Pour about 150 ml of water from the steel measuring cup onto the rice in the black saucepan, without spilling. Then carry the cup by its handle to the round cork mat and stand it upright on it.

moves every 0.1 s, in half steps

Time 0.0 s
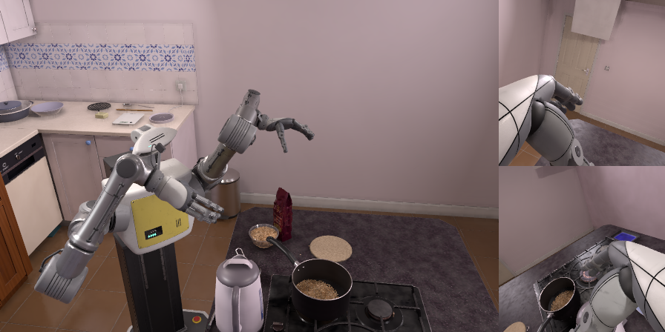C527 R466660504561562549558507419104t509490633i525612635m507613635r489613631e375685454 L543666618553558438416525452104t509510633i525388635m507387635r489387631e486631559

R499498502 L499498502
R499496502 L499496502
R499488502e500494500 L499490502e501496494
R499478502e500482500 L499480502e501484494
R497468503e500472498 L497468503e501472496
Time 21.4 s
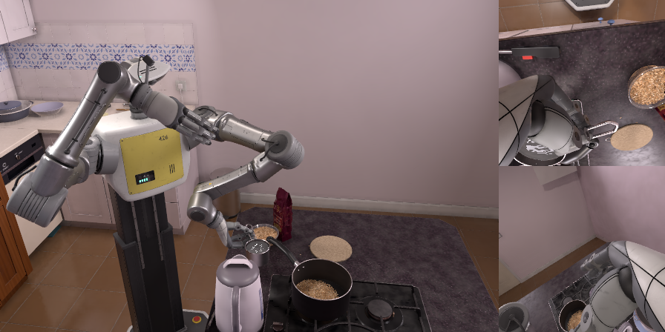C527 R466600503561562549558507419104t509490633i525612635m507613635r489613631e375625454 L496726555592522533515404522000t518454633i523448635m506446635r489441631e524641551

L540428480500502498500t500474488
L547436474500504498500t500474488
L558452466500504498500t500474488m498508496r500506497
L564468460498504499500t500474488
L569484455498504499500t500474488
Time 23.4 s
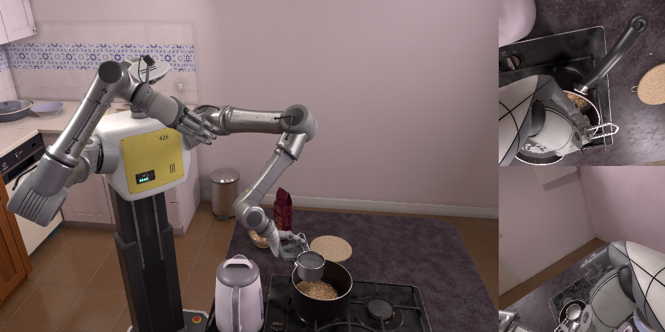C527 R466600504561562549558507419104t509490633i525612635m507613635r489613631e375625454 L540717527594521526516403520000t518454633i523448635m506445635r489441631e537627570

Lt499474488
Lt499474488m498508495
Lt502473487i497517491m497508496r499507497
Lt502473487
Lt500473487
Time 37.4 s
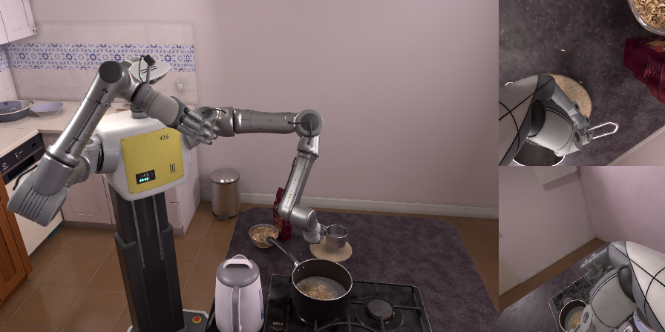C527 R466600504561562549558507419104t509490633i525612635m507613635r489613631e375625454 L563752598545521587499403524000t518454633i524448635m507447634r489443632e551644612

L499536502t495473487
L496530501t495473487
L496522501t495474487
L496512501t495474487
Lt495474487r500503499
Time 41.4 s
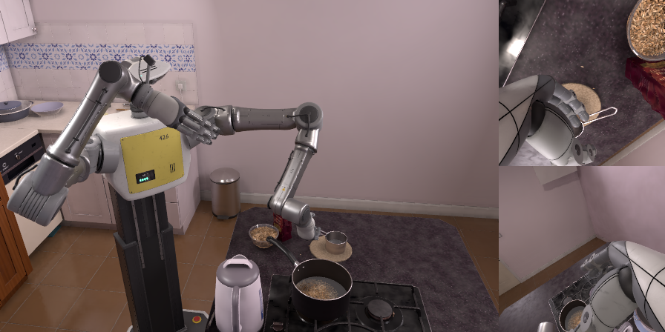C527 R466600504561562549558507419104t509490633i525612635m507613635r489613631e375625454 L555733583546522586499403525037t514475634i525423635m507423635r488422632e550636605

L491446488t499505500i500495500m500495500r500495500e497466495
L494464493
L495482497
hold
L499498502
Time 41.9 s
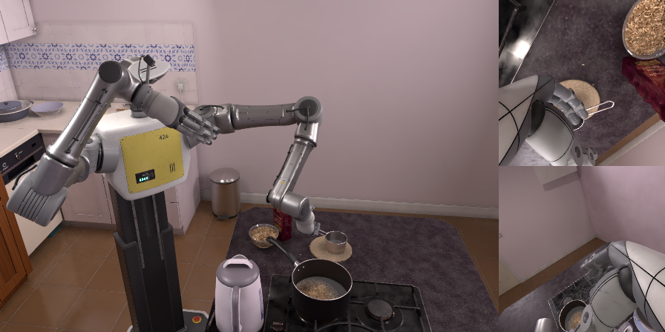C527 R466600504561562549558507419104t509490633i525612635m507613635r489613631e375625454 L554727581545521587499403524044t514479634i525419635m507419635r488418632e549631605

hold
hold
hold
hold
hold
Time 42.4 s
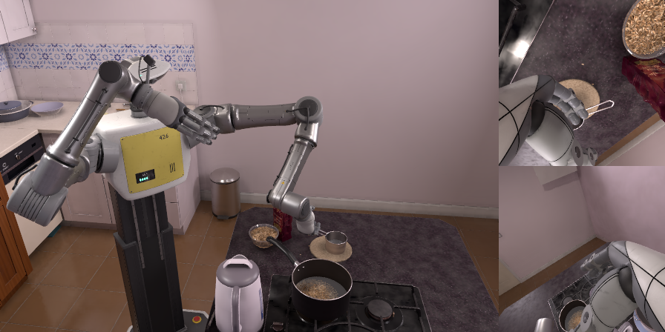C527 R466600504561562549558507419104t509490633i525612635m507613635r489613631e375625454 L555727581545521587499403524044t514479634i525419635m507419635r488418632e549631605

hold
hold
hold
hold
hold
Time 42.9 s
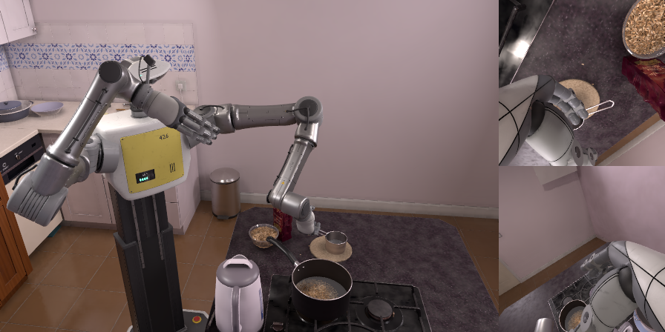C527 R466600504561562549558507419104t509490633i525612635m507613635r489613631e375625454 L555727581545521587499403524044t514479634i525419635m507419635r488418632e549631605

hold
hold
hold
hold
hold
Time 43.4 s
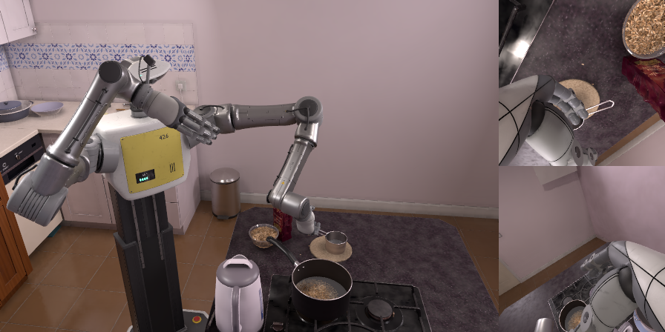C527 R466600504561562549558507419104t509490633i525612635m507613635r489613631e375625454 L555727581545521587499403524044t514479634i525419635m507419635r488418632e549631605

done
